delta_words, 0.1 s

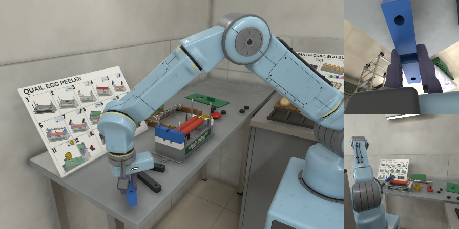R -126 426 526, -1 100 0, 91 1 41, 19. Base. Camera 474, 0 38 93, 100 0 0

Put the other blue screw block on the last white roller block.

R right 12 up 36 away 20 ccw 2 close 19
